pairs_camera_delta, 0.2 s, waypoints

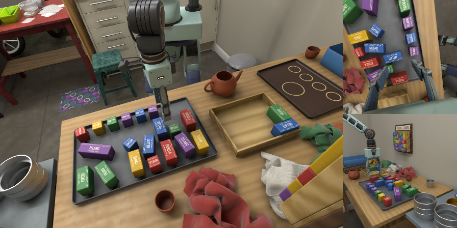R -29 -24 613, 8 66 75, -32 -69 65, 76. Camera 1352, -8 -65 -75

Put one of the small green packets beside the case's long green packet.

position x=-52 y=+3 z=+3 rotation rx=+0.0 ry=-0.1 rz=+0.2
